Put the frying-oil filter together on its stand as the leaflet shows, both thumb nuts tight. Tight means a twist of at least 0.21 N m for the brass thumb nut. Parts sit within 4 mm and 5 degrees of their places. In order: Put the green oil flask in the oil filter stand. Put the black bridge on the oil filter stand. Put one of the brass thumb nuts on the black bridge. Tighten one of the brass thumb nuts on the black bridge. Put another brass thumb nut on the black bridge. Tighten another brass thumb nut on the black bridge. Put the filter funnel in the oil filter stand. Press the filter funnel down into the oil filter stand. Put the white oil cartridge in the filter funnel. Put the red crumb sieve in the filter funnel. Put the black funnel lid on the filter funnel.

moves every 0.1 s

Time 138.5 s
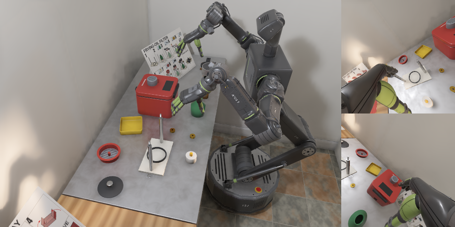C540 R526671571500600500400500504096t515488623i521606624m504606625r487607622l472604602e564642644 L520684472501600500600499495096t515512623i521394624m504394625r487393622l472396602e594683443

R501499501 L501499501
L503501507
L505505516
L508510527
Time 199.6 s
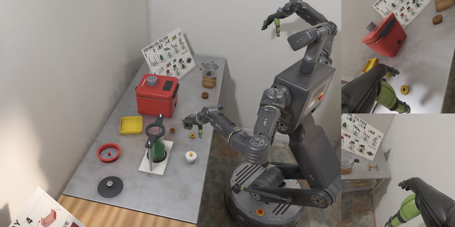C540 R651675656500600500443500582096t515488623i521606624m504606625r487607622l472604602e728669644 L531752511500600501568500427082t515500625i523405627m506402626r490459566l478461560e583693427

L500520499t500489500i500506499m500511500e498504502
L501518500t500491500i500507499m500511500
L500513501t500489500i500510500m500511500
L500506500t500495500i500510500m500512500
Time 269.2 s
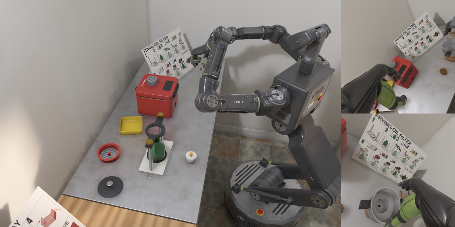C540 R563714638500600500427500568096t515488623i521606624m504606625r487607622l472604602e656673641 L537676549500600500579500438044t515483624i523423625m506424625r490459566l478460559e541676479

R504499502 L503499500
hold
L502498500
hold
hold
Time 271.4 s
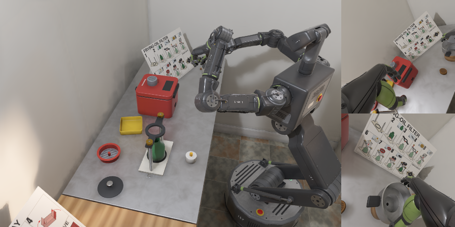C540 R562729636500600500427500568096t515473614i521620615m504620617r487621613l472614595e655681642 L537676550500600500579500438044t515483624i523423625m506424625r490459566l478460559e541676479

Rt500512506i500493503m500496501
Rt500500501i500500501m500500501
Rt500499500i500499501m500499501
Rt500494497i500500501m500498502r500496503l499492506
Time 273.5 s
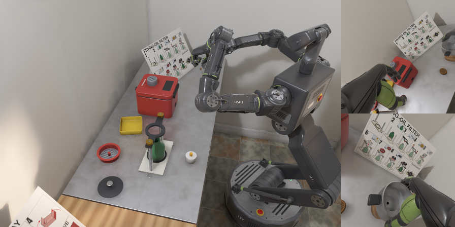C540 R562729636500600500427500568096t516491623i521611620m504610624r487605622l472603603e655681642 L537675549500600500579500438044t515483624i523423625m506424625r490459566l478460559e541676480

R501488500
R501474500t498529502r501494501
R500458500
R502448500
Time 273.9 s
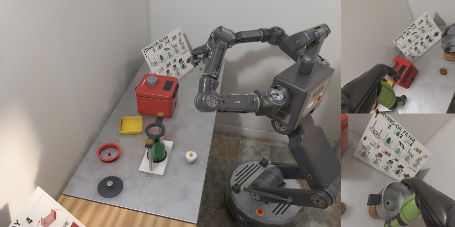C540 R562717636500600500427500568096t517491623i521611620m504610624r487605622l472603603e655676641 L537676550500600499579500438044t515483624i523423625m506424625r490459566l478460559e541676480

R507444503501498500500
R512446508500496500500t496529502m501481502
R520451515500492500500
R526455520500489500500
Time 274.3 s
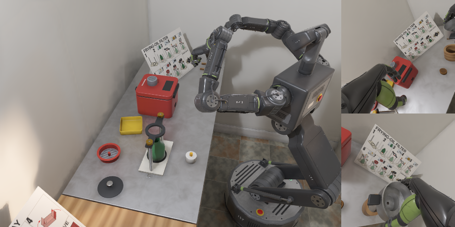C540 R568695641500600500421500561096t516491623i521611620m504610624r487606621l472603603e660666641 L537676549500600500579500438044t515483624i523423625m506424625r490459566l478460559e541676479

R529456522500487500500
R529457522500487501500
R529459521500488501500t496528502i499480506r501493502
R527461520500489500500
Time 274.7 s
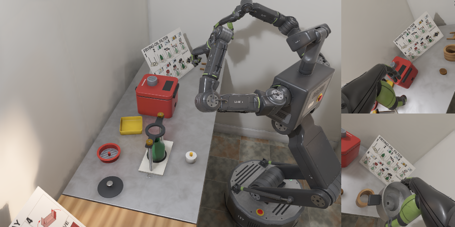C540 R580677650500600500411500545096t515491623i521612620m504610624r487606622l472603603e671662644 L537675550500600500579500438044t515483624i523423625m506424625r490459566l478460559e541676479

R522467516500491500500
R517476512500493500500
R510486507500496500500
R504494502
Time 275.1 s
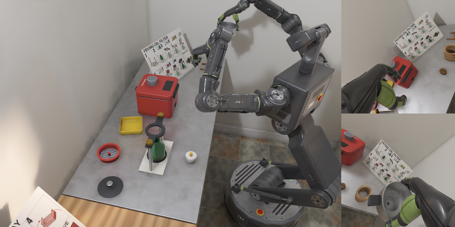C540 R586669655500600500407500537096t515491623i522612620m504610625r487606622l472603603e674659644 L537675550500600500579500438044t515483624i523423625m506424625r490459566l478460559e541676479

hold
hold
hold
hold
R501499499t497527502i498479505m502480502
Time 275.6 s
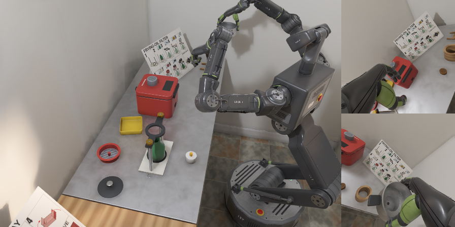C540 R586669655500600500407500537096t515491623i522612620m504610625r487606622l472603603e674659644 L537676550500600500579500438044t515483624i523423625m506424625r490459566l478460559e541676479

hold
hold
R502498499
hold
hold
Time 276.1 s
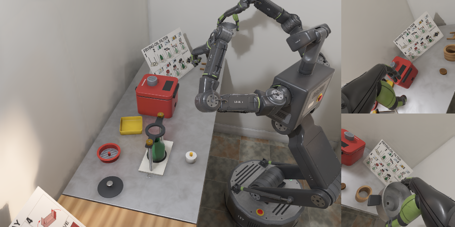C540 R586669655500600500407500537096t515490623i521611620m504610625r487606622l472603603e674659644 L537676550500600500579500438044t515483624i523423625m506424625r490459566l478460559e541676479

B501501504
B502502512
B503504521
Rt497526502m501480502r502493502 B505506529
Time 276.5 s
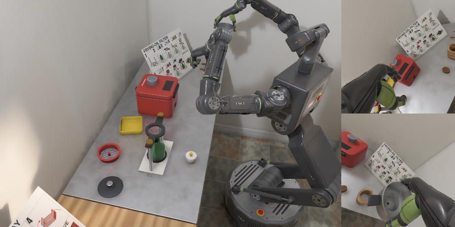C540 R579669651500600500406500533096t515490623i521611620m504610625r487606622l472603603e669659644 L535675544500600499581500442044t515483624i523423625m506424625r490459566l478460559e541676475

B506508536
B507510544
B508512551
B509513558
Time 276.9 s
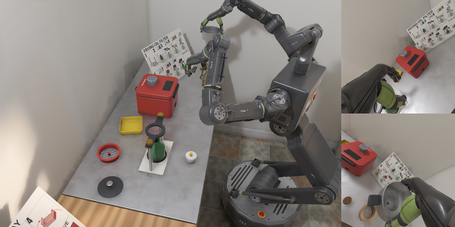C540 R557669637500600500402500520096t515490623i521611620m504610625r488606622l472603603e649659643 L529675525500600499589500454044t515483624i523423625m506424625r490459566l478460559e544676459

B510514563
B511515568
B512516573
B512517576
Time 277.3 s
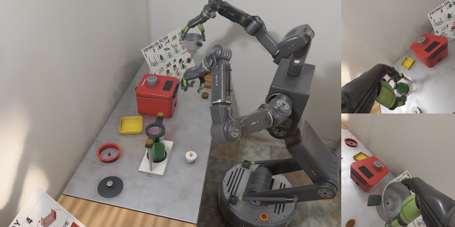C540 R528669611500600500400500498096t515490623i521611620m504610625r488606622l472603603e618659637 L524675495500600499596500474044t515483624i523423625m506424625r490459566l478460559e553676435

B512518579
Rt497525502i498479505m501479502r501494501 B513518581
B513518581
B512518581
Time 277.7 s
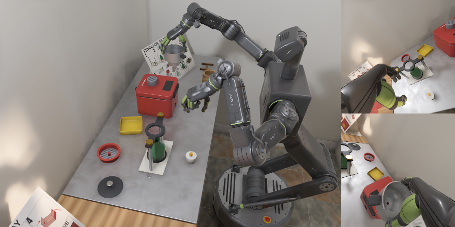C540 R503669573500600500404500474096t515490623i521611620m504610625r488605622l472603603e584659621 L528676460500600500600500498044t515483624i523423625m506424625r490459566l478460559e570676409

B512518581
B512518579
B512517576
B512516572
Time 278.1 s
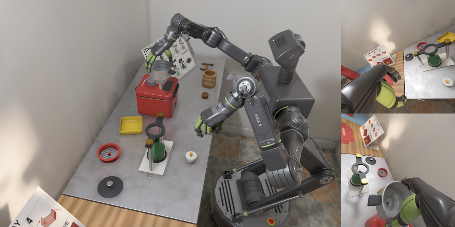C540 R488669532500600500412500452096t515490623i521611620m504610625r488605622l472603603e555659597 L539676428500600500598500522044t515483624i523423625m506424625r490459566l478460559e593676389

B511515568
B510514562
B509513557
B508511551
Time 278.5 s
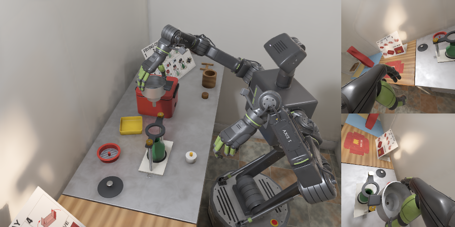C540 R483669498500600500423500436096t515490623i521611620m504610625r488605622l472603603e537659574 L553676406500600500592500540044t515483624i523423625m506424625r490459566l478460559e614676376

B507509543
B506508535
Rt498525503i498478506r501493502 B505506528
B503504520
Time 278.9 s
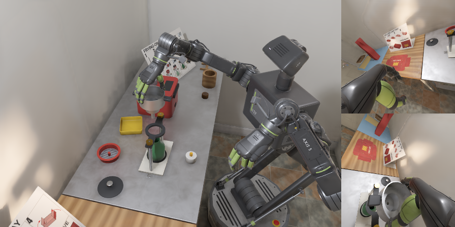C540 R483669480500600500430500429096t515489623i521610621m504609625r488605622l472603603e528659559 L562676395500600500587500549044t515483624i523423625m506424625r490459566l478460559e627676371

B502502511
Ri498480505m501481502r501496501
hold
hold
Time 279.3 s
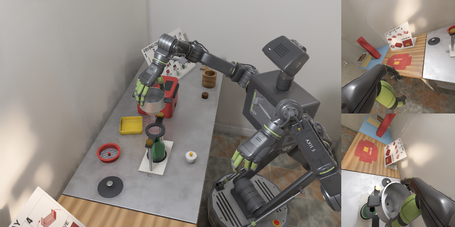C540 R483669478500600500431500428096t515488623i521609621m504608626r488604623l472603603e527659556 L563675394500600500587500550044t515483624i523423625m506424625r490459566l478460559e629676371

hold
hold
R503507498500499500500 L501499501
R504517497
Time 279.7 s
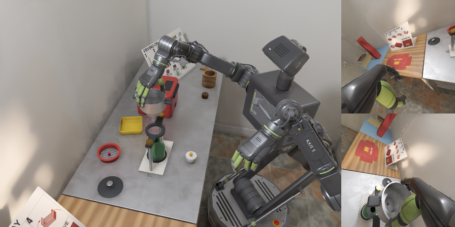C540 R484672477500600500431500427096t515488623i521609621m504608626r488604623l472603603e526660556 L563676394500600500587500550044t515483624i523423625m506424625r490459566l478460559e629676371

R504526497500499500500
R503532499
R502533500
R501531501
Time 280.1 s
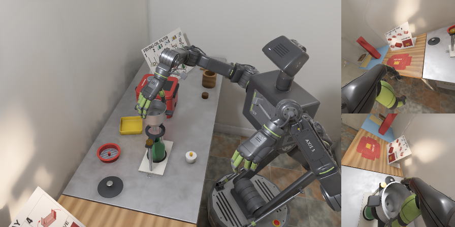C540 R485686476500600500432500427096t515488623i521609621m504608626r488604623l472603603e524667560 L563676394500600500587500550044t515483624i523423625m506424625r490459566l478460559e629676371

R501524501t499527503m502482501
R501516501
R501507501
hold
